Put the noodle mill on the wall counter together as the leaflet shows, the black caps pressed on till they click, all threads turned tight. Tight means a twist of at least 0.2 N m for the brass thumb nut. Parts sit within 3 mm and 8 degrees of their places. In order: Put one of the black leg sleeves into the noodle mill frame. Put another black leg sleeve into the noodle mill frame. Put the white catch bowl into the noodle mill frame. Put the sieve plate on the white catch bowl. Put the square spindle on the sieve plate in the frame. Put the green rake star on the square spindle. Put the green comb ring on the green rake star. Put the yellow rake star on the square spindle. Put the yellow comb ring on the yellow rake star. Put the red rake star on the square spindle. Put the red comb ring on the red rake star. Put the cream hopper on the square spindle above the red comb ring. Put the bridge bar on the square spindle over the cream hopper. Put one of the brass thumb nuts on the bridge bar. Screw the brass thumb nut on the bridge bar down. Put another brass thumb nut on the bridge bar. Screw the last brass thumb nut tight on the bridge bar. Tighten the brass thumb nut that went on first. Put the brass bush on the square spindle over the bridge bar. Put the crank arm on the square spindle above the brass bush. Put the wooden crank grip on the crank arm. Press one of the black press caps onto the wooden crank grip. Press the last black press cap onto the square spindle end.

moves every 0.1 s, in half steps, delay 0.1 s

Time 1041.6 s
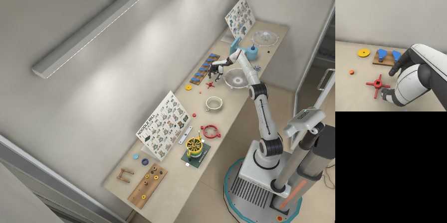C552 R536863606465587464428500570025t521534677i521599678m509562605r486557594l470556585e599802507

R498496496
hold
hold
R501498496
hold
R498498496
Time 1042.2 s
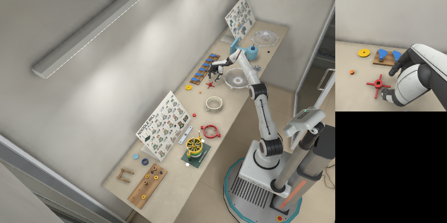C552 R536863605465587464428500570025t521534677i521599678m509562605r486557594l470556585e599801507

R491504489
R481510479
R475520471
R474526469499500501500
R481526479
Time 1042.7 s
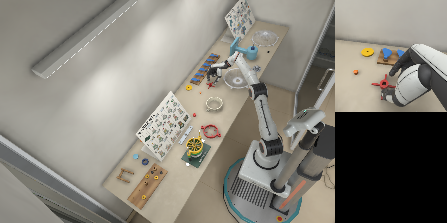C552 R532866601465586464428500570025t521534677i521599678m509562605r486557594l470556585e598797504

R491522489
R498512496
hold
hold
Rt500504500i500498500
Rt500506500i500496500
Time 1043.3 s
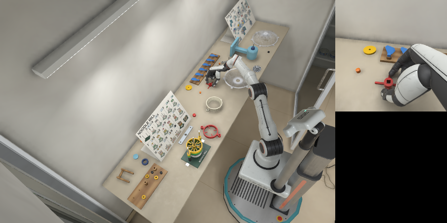C552 R530870599464586464428500570025t521534677i521598678m509562605r486557594l470556585e597797503

Rt500506500
Rt500505500i500496500
Rt500505500i500496500
Rt500505500i500496500
Rt500504500i500496500
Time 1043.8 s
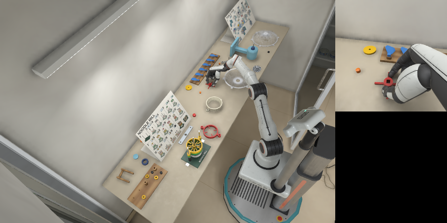C552 R530871599464586463428500570013t522543677i522593678m509562605r486557594l470556585e597797503

Rt500505500i500496500
Rt500501500i500499500
Rt500505498i500495498m500500499r500500498l501500499
Rt500509497i501491497m500499495r500500496l501500496
Rt500511496i501489497r500500496
Rt501511497m500500495r500500496l501501496
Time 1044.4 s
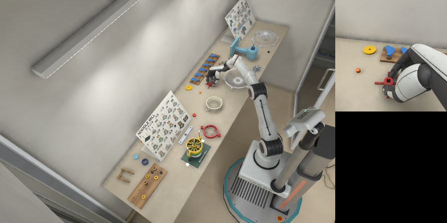C552 R530871599464586463428500570009t521546676i522590678m509562602r486557591l470556582e597797503

Rm500500495r500500496l501501496
Rr500500496
Rm500500496r500501496l500501497
Rm500500496r500501496l500501497
R501494496
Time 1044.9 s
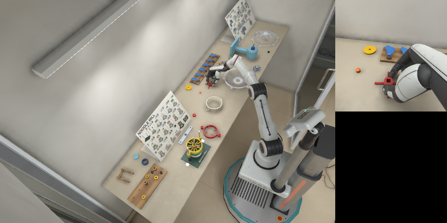C552 R530871599464586463428500570008t521546676i522590678m510562596r486558585l470557577e597797503

R500482494501498501500m500500496r499501496l500501497
R497466486501496501500
R488458461501488499500m499501497r499501497l500501498
R477458434501480499500
R471460414500474500500m500502498r500502499l500501499
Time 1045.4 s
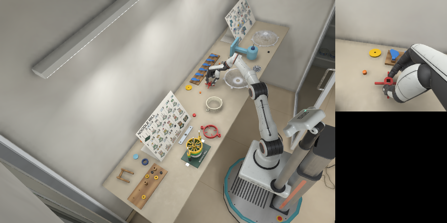C552 R528864593467586462424499565009t521546676i522590678m509562590r486559581l469559573e597793501

R470460407499470499500
R467460402499468499500
R467462402499470499500
R467460399497470500500
R467460399497468500500
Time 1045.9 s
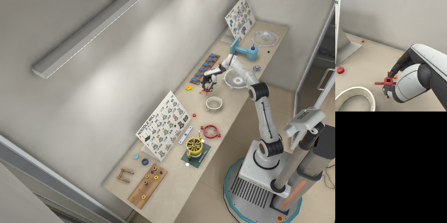C552 R520854568478587456410499543010t521546676i522590678m510564589r486560580l469560572e593781490

R467460399497468500500
R467462399497468500500
R467460399497468500500
R467462402497468500500
R465460398497468500500
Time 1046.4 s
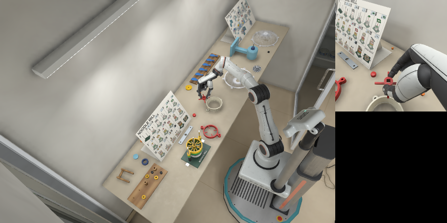C552 R512844541492587451401499516010t521546676i522590678m510564589r486560580l469560572e590773479

R465460398499468499500
R465460400499468499500
R467462402497470500500
R467462399497470500500
R465460398497468500500
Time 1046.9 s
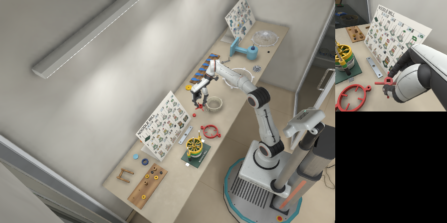C552 R504834514506587451401500487010t521546676i522590678m510564589r486560580l469560572e586768468

R467460399497468500500
R465460398497470500500
R468462400497470500500
R467462399497470500500
R467462399497470500500
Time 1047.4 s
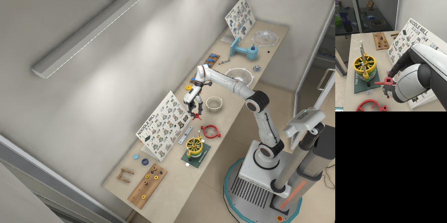C552 R496824487520587455409500459010t521546676i522590678m510564589r486560580l469560572e582765459

R467460399497470500500
R467460399499470499500
R467462399499470499500
R470466407499472501500
R476474421499476501500
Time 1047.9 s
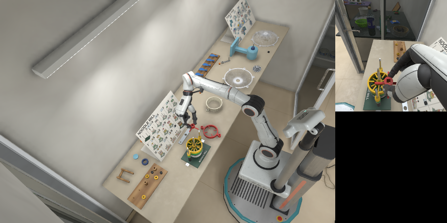C552 R488814460533587463424501435010t521546676i522590678m510564589r486560580l469560572e576765453

R486494445497486500500
R495512473497494500500
R500512492
R501504499
hold
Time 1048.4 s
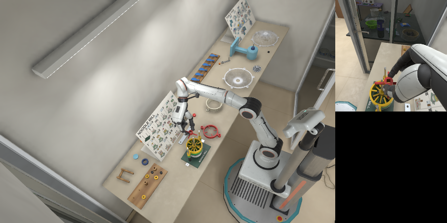C552 R485814450536587466431500428010t521546676i522590678m510564589r486560580l469560572e572767450

hold
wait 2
R504498501
R506498503
hold
hold
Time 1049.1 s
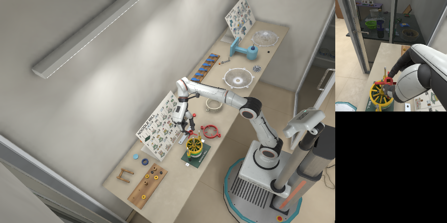C552 R485814450536586465431500428010t521546676i522590678m510564589r486560580l469560572e572766450

hold
R507500490499504501500
R512502481497508500500
R515502476497512500500
R514506474497512500500
R511508480497510500500
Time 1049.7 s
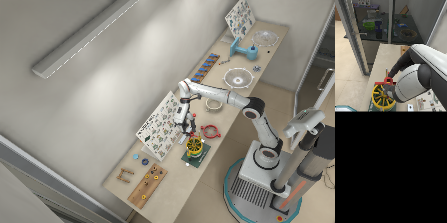C552 R487815447534586462427499432010t521546676i522590678m510564589r486560580l469560572e576764448

R508512488499506501500
R506514497
R504514498
R503516500
R503516500
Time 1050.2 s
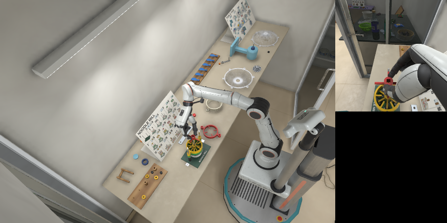C552 R488819444532585459424498436010t521546676i522590678m510564589r486560580l469560572e580762445

R501514501
R503512500
R503506500
hold
hold
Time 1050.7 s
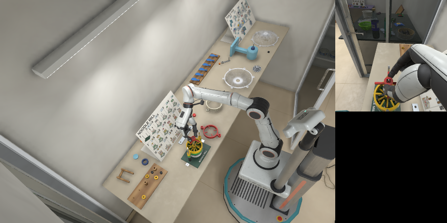C552 R488823443532585459424498435010t521546676i522590678m510564589r486560580l469560572e580762446

R503512500
R503530500
R503546500
R503554500
R503546500
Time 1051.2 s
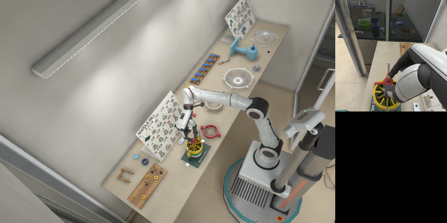C552 R488829444532585459424498435010t521546676i522590678m510564589r486560580l469560572e579762446

R503534500
R503522500
R503516500
hold
hold
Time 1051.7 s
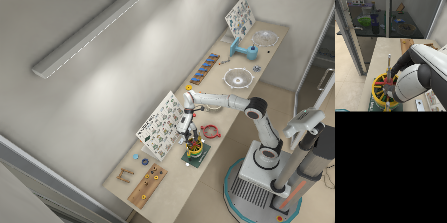C552 R488838443532585459424498435010t521546676i522590678m510564589r486560580l469560572e578763447

R503498500
hold
R503500500
R503508500500502500500
R503516500500504500500
R503516500
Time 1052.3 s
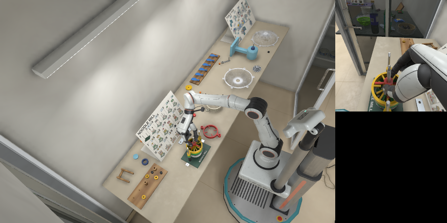C552 R488840443532585459423498436010t521546676i522590678m510564589r486560580l469560572e578763447

R501512501
R503506500
Rt501507498i501492498r500501499
R503498500t500502499i500497499
Rt500499500i500501500r500499500
Rt500499500r500499500
